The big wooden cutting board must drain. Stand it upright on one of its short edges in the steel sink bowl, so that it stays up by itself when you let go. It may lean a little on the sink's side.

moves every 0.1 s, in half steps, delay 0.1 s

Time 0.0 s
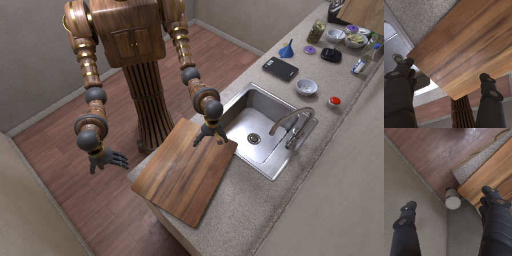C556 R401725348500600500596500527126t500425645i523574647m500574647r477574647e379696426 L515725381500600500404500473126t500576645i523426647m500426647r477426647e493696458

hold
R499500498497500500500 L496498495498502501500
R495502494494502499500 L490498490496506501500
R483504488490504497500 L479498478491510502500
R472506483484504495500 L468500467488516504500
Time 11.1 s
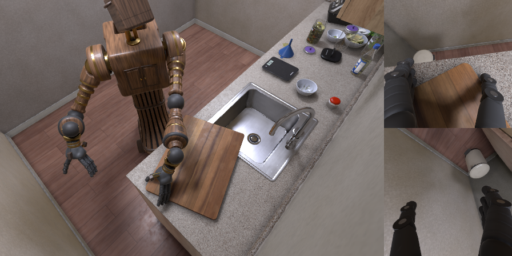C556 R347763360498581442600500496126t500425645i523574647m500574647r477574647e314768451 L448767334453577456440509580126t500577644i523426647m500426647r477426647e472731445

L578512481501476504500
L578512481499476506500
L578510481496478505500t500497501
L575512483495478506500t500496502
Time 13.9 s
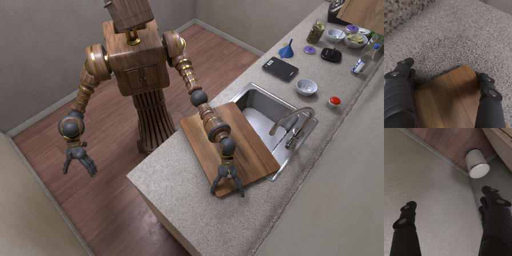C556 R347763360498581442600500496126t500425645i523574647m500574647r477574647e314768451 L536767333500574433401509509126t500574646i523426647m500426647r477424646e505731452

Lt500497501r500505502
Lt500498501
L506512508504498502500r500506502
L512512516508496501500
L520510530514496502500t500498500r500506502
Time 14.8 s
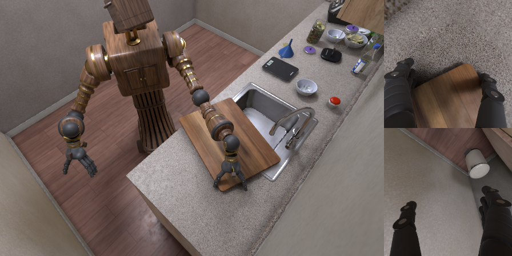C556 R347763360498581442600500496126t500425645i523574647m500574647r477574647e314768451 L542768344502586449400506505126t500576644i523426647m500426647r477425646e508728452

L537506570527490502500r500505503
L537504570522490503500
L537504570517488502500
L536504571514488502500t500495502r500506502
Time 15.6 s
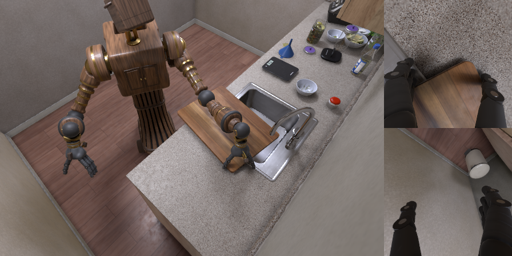C556 R348763360498581442600500496126t500425645i523574647m500574647r477574647e314768451 L557768371507594468401503489126t500578644i523426647m500426647r477426647e517742462

L534502572506484501500t500493503
L534502572506482501500
L535502569507482502500t500492503
L531502562507484502500
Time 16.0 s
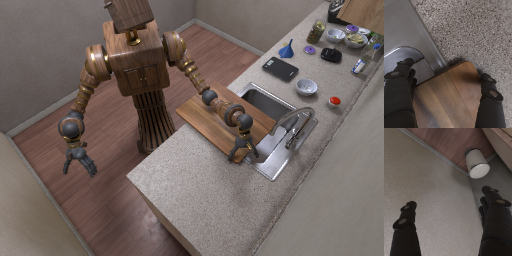C556 R348763360498581442600500496126t500425645i523574647m500574647r477574647e314768451 L563768383509595471402503479126t500577644i523426647m500426647r477426647e521747468

L525502554507486502500
L517502540507490502500t500493503r500505502
L513502528506494501500
L506502515
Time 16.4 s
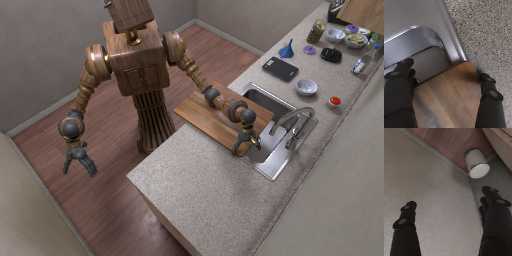C556 R348763360498581442600500496126t500425645i523574647m500574647r477574647e314768451 L568768392509597476405502470126t500576645i523426647m500426647r477426647e526750474

hold
L502502506
hold
hold
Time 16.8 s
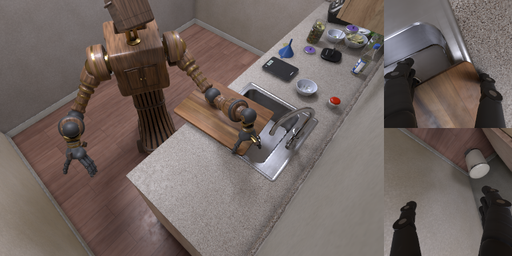C556 R348763360498581442600500496126t500425645i523574647m500574647r477574647e314768451 L568768393509597477405502469126t500575645i523426647m500426647r477426647e526750474

hold
Lt500495502
R500494500
R500490500e502492499 L501504502r500504501e498498504
R501488502e501488502 Lt500496501e499496506
R501486502e501484502 Le498494507
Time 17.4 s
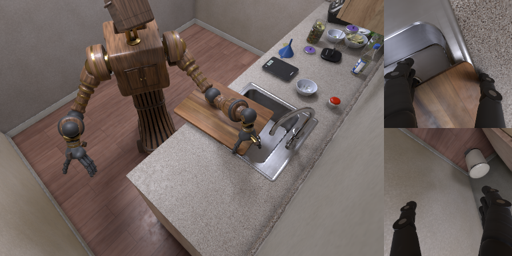C556 R348762360498581442600500496126t500425645i523574647m500574647r477574647e314768451 L568768393509597477405502470126t500574646i523426647m500426647r477427647e526750475

R501482502e500482500 Lt500497501e498492507
R500478500e500478500 Lt500498501r500502501e498490507
R500474500e500476500 Lt500499501e496488508
R500472500e500472500 Le496486508
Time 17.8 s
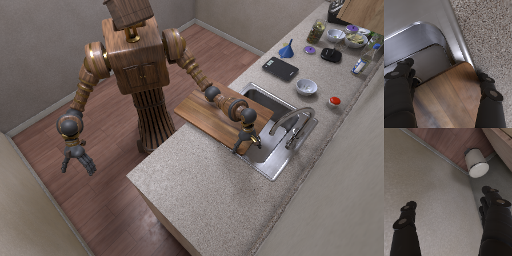C556 R348758360498581442600500496126t500425645i523574647m500574647r477574647e314764451 L568769393510597477405502470126t500573646i523426647m500426647r477428647e526747476

R501470502e500470500 Lt500499500r500502501e496484508
R501468502e500468500 Lt500499500r500501500e496484508
R500466500e500466500 Le494482509
R500462500e498462501 Lt500501500e496478511
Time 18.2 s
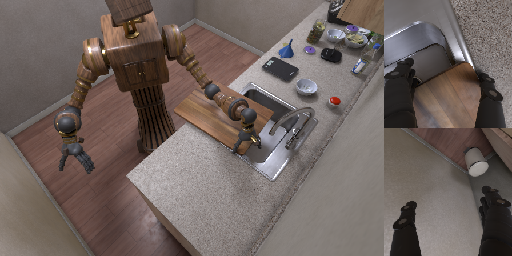C556 R348751360498581442600500496126t500425645i523574647m500574647r477574647e314755451 L568769393510597477405502470126t500574646i523426647m500426647r477427647e525742477

R498460501e498460501 Lr500500501e494476509
R498458501e500460500 Le494476509
R501458502e502460499 Le494476509
R501456502e502458499 Lr500501500e494474509
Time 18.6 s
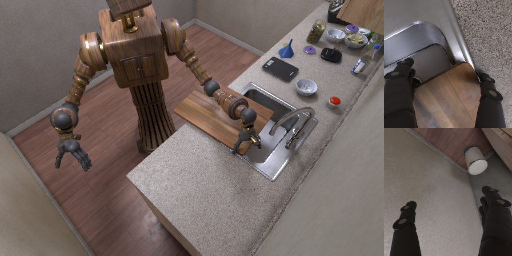C556 R348743360498581442600500496126t500425645i523574647m500574647r477574647e314749451 L568769393510597477405502470126t500575645i523426647m500426647r477426647e524738479

R500456500e499458498 Lr500501500e493472508
R500454500e500458497 Le495472506
R500454500e500458497 Le495472506
R500456500e500458497 Lt500500499e495470506
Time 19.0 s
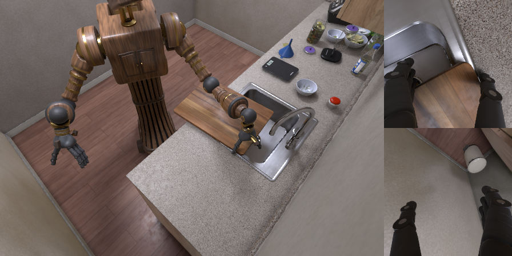C556 R348733360498581442600500496126t500425645i523574647m500574647r477574647e314740451 L568769393510597477405502470126t500575645i523426647m500426647r477427647e523732480

R500456500e500458500 Le494470505
R501458502e500458500 Le494468505
R500458503e498458501 Lt500501500r500500499e494468505
R498460501e498460501 Le494468502
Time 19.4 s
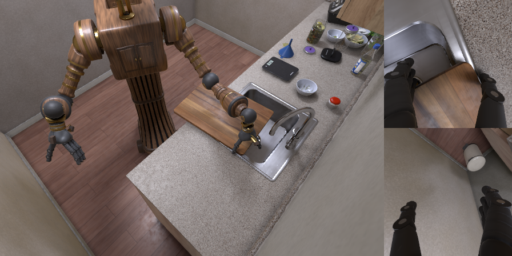C556 R348724360498581442600500496126t500425645i523574647m500574647r477574647e314730450 L568769393510597477405502470126t500575645i523426647m500426647r477427647e522725481

R500460500e500460500 Le494468502
R500460500e500460500 Lr500499500e494466502
R500460500e500460500 Le494464499
R500460500e500460503 Le494464499
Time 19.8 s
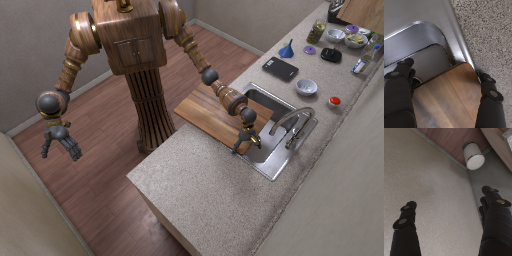C556 R348715360498581442600500496126t500425645i523574647m500574647r477574647e314722450 L568769393510597477405502470126t500576645i523426647m500426647r477426646e520717481

R500462500e500460503 Le494462499
R498464501e498462504 Le495460496
R500468503e499462506 Le495460496
R501470502e499466506 Le495462496
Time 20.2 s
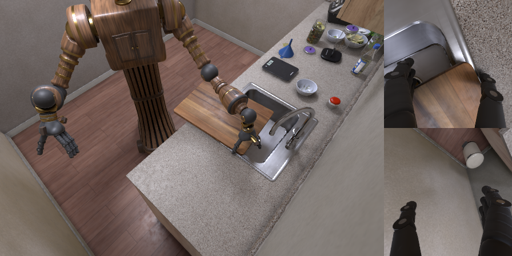C556 R348707360498581442600500496126t500425645i523574647m500574647r477574647e314713451 L568769393510597477405502470126t500576645i523426647m500426647r477426646e519709481

R500472500e501470502 Le496468495
R500474500e500474500 Le498474497
R500476500e500478500 Le498478497
R500478500e500480500 Le498480497
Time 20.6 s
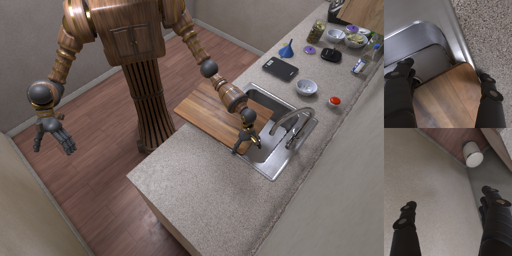C556 R348701360498581442600500496126t500425645i523574647m500574647r477574647e314706451 L568769393510597477405502470126t500576645i523426647m500426647r477426646e518701479

R498482501e500484500
R498486501e500488500 L500496500
R500490500e500492500
R500494500
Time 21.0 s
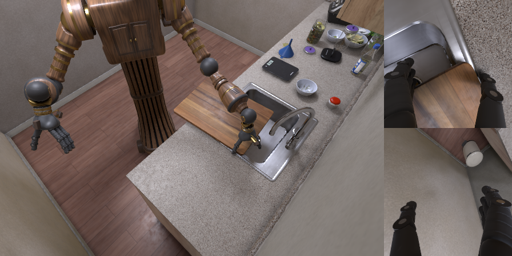C556 R348697360498581442600500496126t500425645i523574647m500574647r477574647e314702451 L568769393510597477405502470126t500576645i523426647m500426647r477426646e518697478

hold
hold
hold
L499496498t500494500i500506500m500506500r500506500
L498492494t500488500i500512500m500512500r500513500
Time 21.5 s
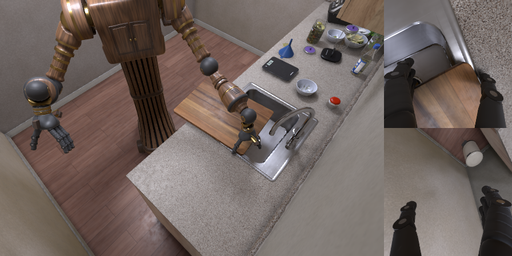C556 R348697360498581442600500496126t500425645i523574647m500574647r477574647e314702451 L568769393510597477405502470126t500576645i523426647m500426647r477426646e518697478

L497484490t500489500i500512500m500512500r500512500
L496476488t500491500i500511500m500511500r500511500
L495468494497500500500t500493500i500511500m500511500r500497500
L494462505496504498500t500494500i500511500m500511500
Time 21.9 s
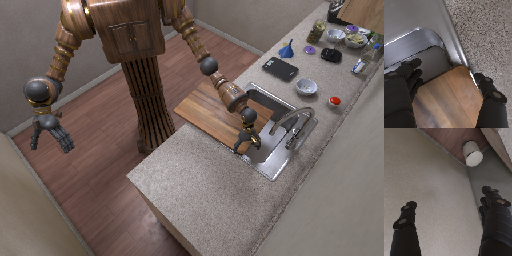C556 R348697360498581442600500496126t500425645i523574647m500574647r477574647e314702451 L567765391510597477405502470103t500563646i523442647m500442647r477441647e518696477

L498462524491508494500t500494499i500511500m500511500
L501466542485512494500t500493499i500511500m500511500
L503472558480516490500t500492500i500504500m500504500
L505474569478518487500t500492500i500504500m500504500
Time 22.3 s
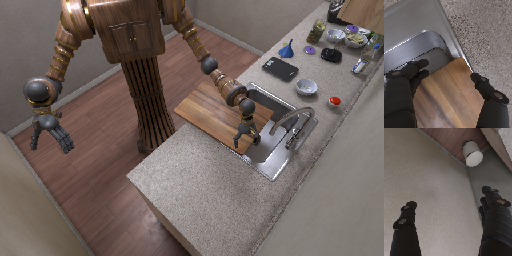C556 R348697360498581442600500496126t500425645i523574647m500574647r477574647e314702451 L568756399513593466403505477081t500554645i523455647m500455647r477435647e520707495

L504480575476520485500t500492500i500504500m500504500
L505482576475522484500t500492500
L503486578476522481500t500496500i500500499m500500499
L503488578476522481500t500498500i500503500m500503500r500505501
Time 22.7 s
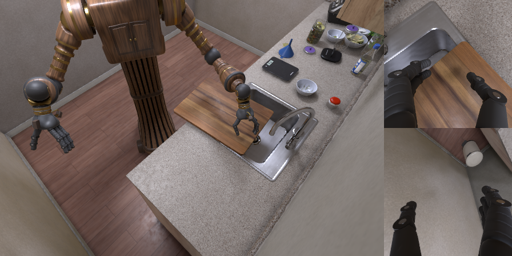C556 R348697360498581442600500496126t500425645i523574647m500574647r477574647e314702451 L568752415518583448402516491070t500546645i523459647m500459647r477435647e528711526

L503490578477522482500t500504500i500501500m500501500r500501500
L505492576477522482500t500500499r500509500
L504494575477524482500t500498500i500499500m500499500r500510500
L504494572477524482500r500510500
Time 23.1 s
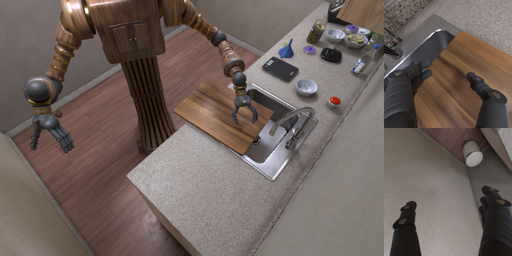C556 R348696360498581442600500496126t500425645i523574647m500574647r477574647e314702451 L569750429519572433404527502070t500547645i523460647m500460647r477441647e537702548

L505496569478526484500t500497500r500511500
L505500566478526484500r500511500
L507502562476526485500t500498500r500510500
L504502562476526485500t500492500i500505500m500505500r500502500
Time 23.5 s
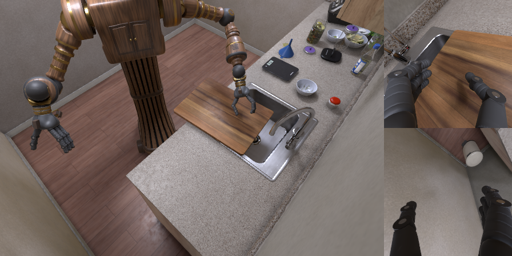C556 R348697360498581442600500496126t500425645i523574647m500574647r477574647e314702451 L570750444513558419410540515068t500545645i523459647m500459647r477454647e547678564

L505500559476524485500t500499500i500499500m500499500r500501500
L503500560477524482500t500499500i500499500m500499500r500502500
L501498564477524482500t500502500
L501498567477524482500t500501500
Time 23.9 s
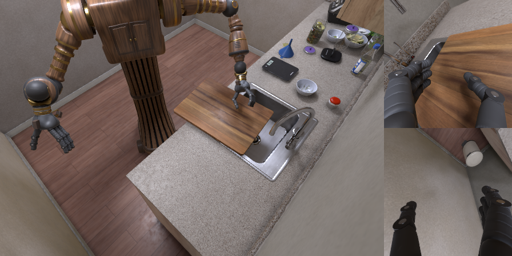C556 R348697360498581442600500496126t500425645i523574647m500574647r477574647e314702451 L571750457503542409419554523065t500542645i523459647m500459647r477457647e551665567

L500496570478524481500
L498496574478526481500
L495494579480526480500
L494496585481526482500
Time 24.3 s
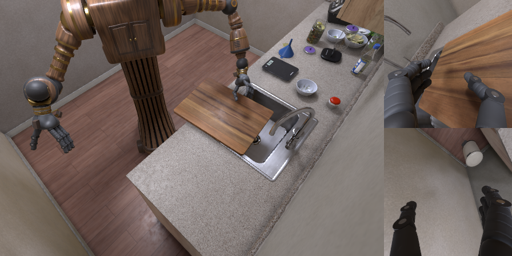C556 R348697360498581442600500496126t500425645i523574647m500574647r477574647e314702451 L570749475488526404435571527065t500542645i523459647m500459647r477458647e550664572

L491496587483526480500
L489496591484524479500
L484498592485524476500
L479504591485524476500
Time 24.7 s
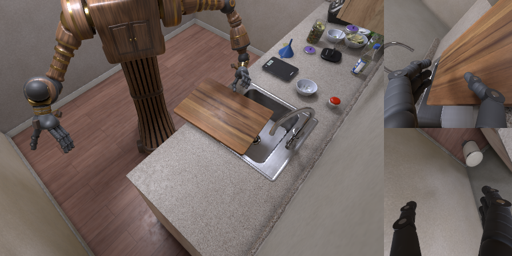C556 R348697360498581442600500496126t500425645i523574647m500574647r477574647e314702451 L568748495474518405453583529065t500542645i523459647m500459647r477458647e547665576

L475512589485524476500
L471518587485522476500
L463528580484522475500
L457538573482520473500
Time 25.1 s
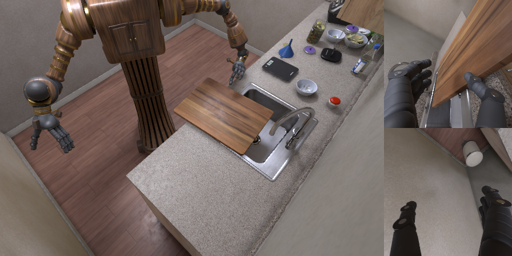C556 R348696360498581442600500496126t500425645i523574647m500574647r477574647e314702451 L561753514461513409474593524065t500542645i523459647m500459647r477458647e539673583

L456548561482518473500
L453558551482518473500
L454560539485516476500
L460554527487512480500
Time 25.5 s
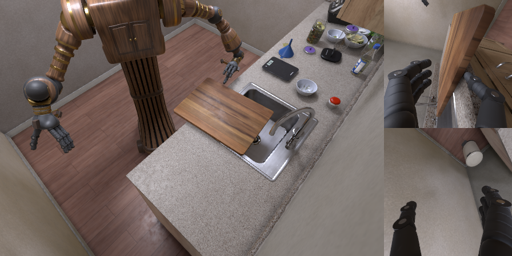C556 R348696360498581442600500496126t500425645i523574647m500574647r477574647e314702451 L552763525452510413493599515065t500542645i523459647m500459647r477458647e532685583

L470540517490510483500
L482526509493506490500
L491514504496504495500
hold
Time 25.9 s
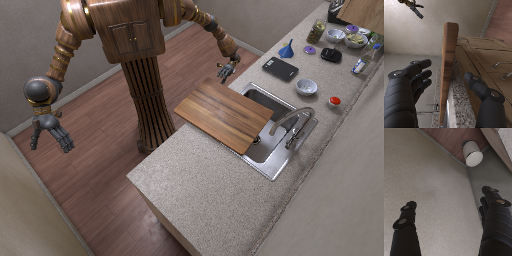C556 R348697360498581442600500496126t500425645i523574647m500574647r477574647e314702451 L546771528448508415504600507065t500542645i523459647m500459647r477458647e525697579

hold
hold
L496500495t500495500i500505500m500505500r500505500
L493500488
L486498478t500495500i500505500m500505500r500505500
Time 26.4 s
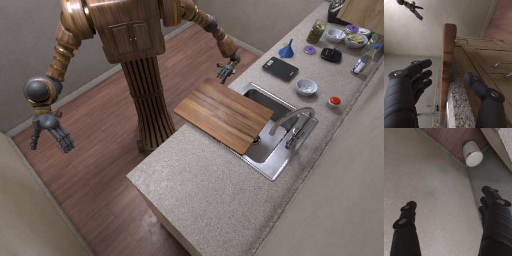C556 R348696360498581442600500496126t500425645i523574647m500574647r477574647e314702451 L545771528448508415504600507062t500541645i523461647m500461647r477461647e525697579

L482498469t500495500i500505500m500505500r500505500
L478498464500498500500t500495500i500505500m500505500r500505500
L477498462t500495500i500505500m500505500r500506500
L477498462t500495500i500505500m500505500r500506500
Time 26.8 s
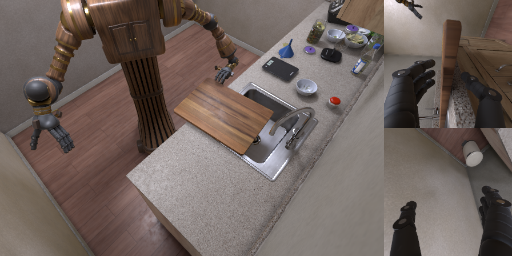C556 R348697360498581442600500496126t500425645i523574647m500574647r477574647e314702451 L541771521448508415504600507051t500535645i523467647m500467647r477466647e525695581

L477500462t500495500i500505500m500505500r500506500
L478500464t500494500i500505500m500505500r500506500
L479498466t500494500i500505500m500505500r500506500
L485498474t500494500i500505500m500505500r500506500
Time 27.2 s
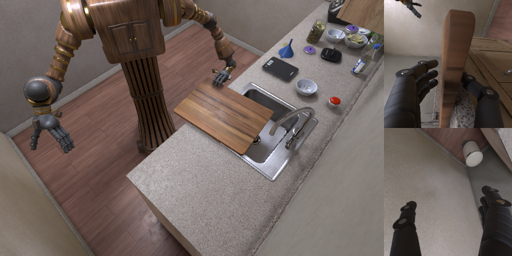C556 R348697360498581442600500496126t500425645i523574647m500574647r477574647e314702451 L536771513448508415504600507039t500530645i523473647m500473647r477473647e524694583

L491500484t500494500i500505500m500505500r500506500
Lt500494500i500505500m500505500r500506500
Lt500494500i500505500m500505500r500506500
Lt500494500i500505500m500505500r500506500
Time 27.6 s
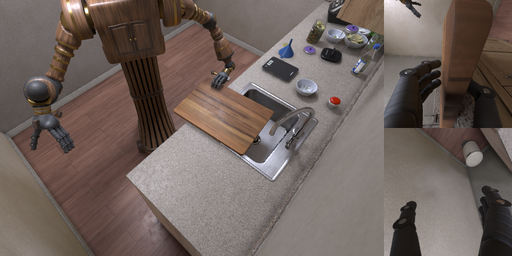C556 R348697360498581442600500496126t500425645i523574647m500574647r477574647e314702451 L534771510448509415504600507027t500523645i523479647m500479647r477480647e524694583

Lt500494500i500505500m500505500r500507500
Lt500499500i500505500m500505500r500502499
Li500505500m500505500
Lt500486495i500506498m500506498r500510497
Lt500474488i500511495m500511495r500516494
Lt500466480i500517492m500517492r500520491
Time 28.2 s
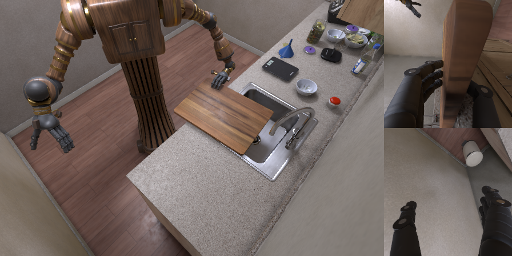C556 R348697360498581442600500496126t500425645i523574647m500574647r477574647e314702451 L534771510448508415504600507018t500520646i523484647m500484647r477484647e524694583

R501498502 Lt500467481r500520492
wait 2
Lr500520492
hold
L501498504
L502498509502502499500
L504500519502506499500
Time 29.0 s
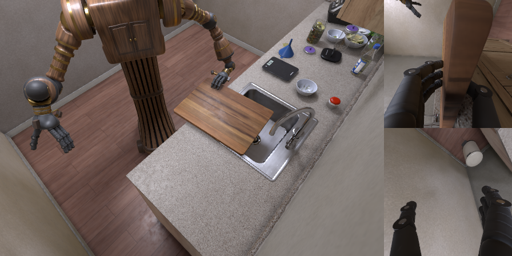C556 R348696360498581442600500496126t500425645i523574647m500574647r477574647e314702451 L534771510448508415504600507016t500518645i523484646m500484646r477484647e524694583

L507500532500508500500
L508498544501510502500
L509498548501510502500
L510498550502512499500
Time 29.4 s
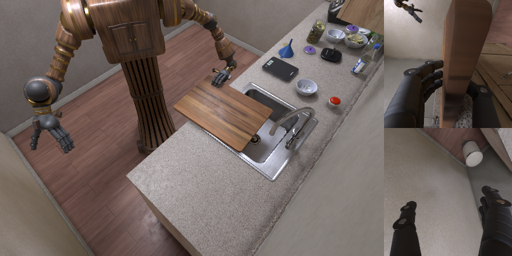C556 R348696360498581442600500496126t500425645i523574647m500574647r477574647e314702451 L536771516444508418504600507016t500518645i523484646m500484646r477484647e525694582

L510498550502512499500
L510500550500510500500
L509498548500508500500
L508498547
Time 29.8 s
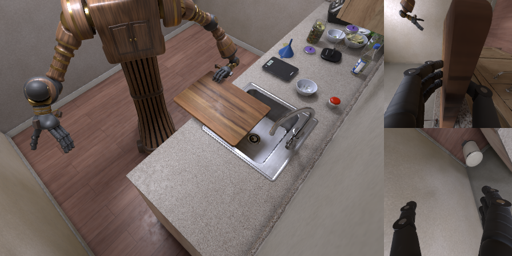C556 R348696360498581442600500496126t500425645i523574647m500574647r477574647e314702451 L538771527438508422505600506016t500518645i523484646m500484646r477484647e525695580

L507498542500504500500
L505498534500506500500
L506498521
L504498512
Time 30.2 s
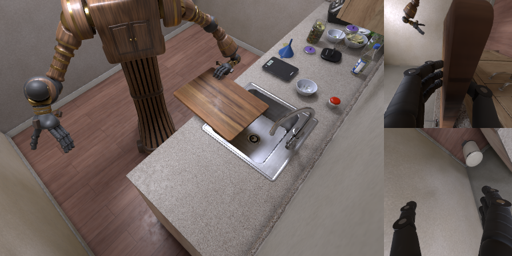C556 R348696360498581442600500496126t500425645i523574647m500574647r477574647e314702451 L540771535435508424506600506016t500518645i523485646m500484646r477485647e526697578

hold
hold
hold
L495498504
L490498507500498500500
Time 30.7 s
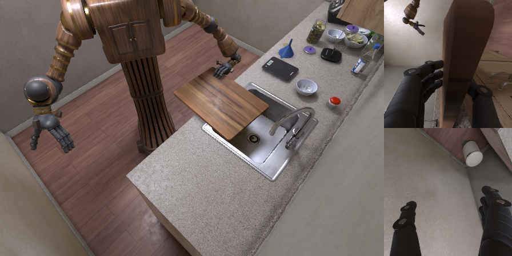C556 R348696360498581442600500496126t500425645i523574647m500574647r477574647e314702451 L540771536435508424506600506016t500518645i523485646m500485646r477485647e526697578

L482498513500496500500
L476496518503494500500
L474490519502494503500
L479484518502494506500
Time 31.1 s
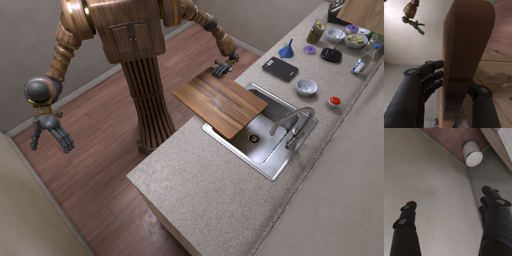C556 R348696359497581442600500496126t500425645i523574647m500574647r477574647e314702451 L537771537437509422505600507016t500518645i523485646m500485646r477484647e524695582

L488474511503494510500
L500462503506498515500
L508454494509500518500
L513446490512498519500
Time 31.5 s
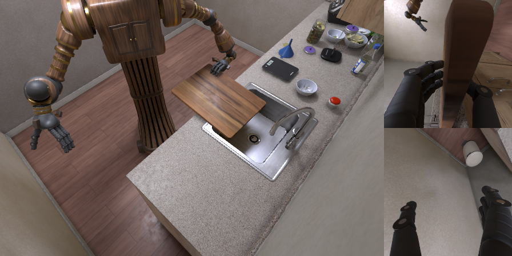C556 R348696360498581442600500496126t500425645i523574647m500574647r477574647e314702451 L535766539440507421498599510016t500518645i523485646m500485646r477485647e524689587

L515448486512498519500
L518452484510498520500
L521456482507498520500
L524460482506498521500
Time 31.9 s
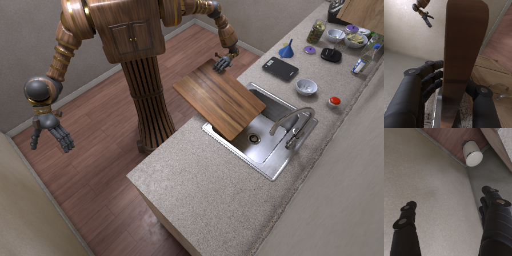C556 R348696360498581442600500496126t500425645i523574647m500574647r477574647e314702451 L539755536440505420482596520016t500518645i523485646m500485646r477485647e532677589

L524462482505496524500
L527464482507496522500
L528468484509498518500
L530472483510500517500
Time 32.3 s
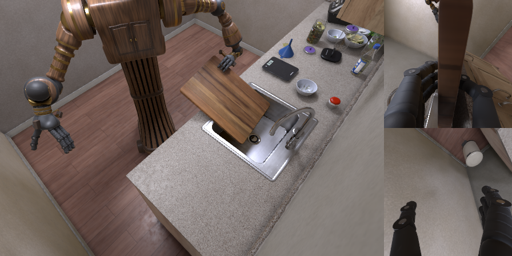C556 R348696360497581442600500496126t500425645i523574647m500574647r477574647e314702451 L545748531442501419467591524016t500518645i523484646m500485646r477485647e537673586

L530476480510500517500
L530480480511500514500
L528484481510500513500
L526486485510500513500
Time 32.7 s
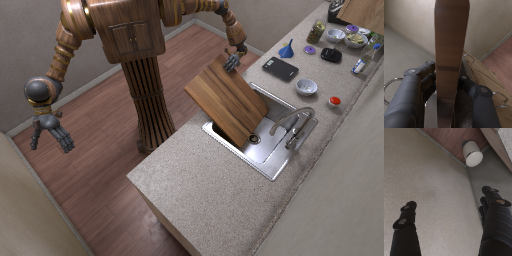C556 R348696360498581442600500496126t500425645i523574647m500574647r477574647e314702451 L551744526442502419458585531016t500518644i523484646m500484646r477485647e540671583

L526488488508500511500
L523490488508500511500
L523494488508500511500
L522494489509500508500
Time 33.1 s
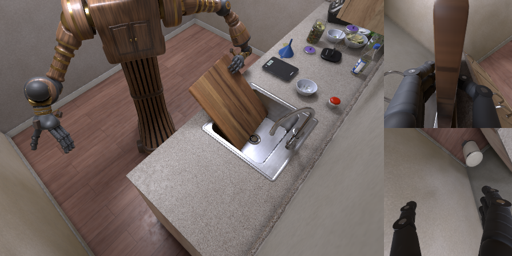C556 R348696360497581442600500496126t500425645i523574647m500574647r477574647e314702451 L557743521442503419451578538016t500518644i523484646m500484646r477485647e542671580

L515496494505500506500
L511494494501500504500
L504492495
L499492496501498502500
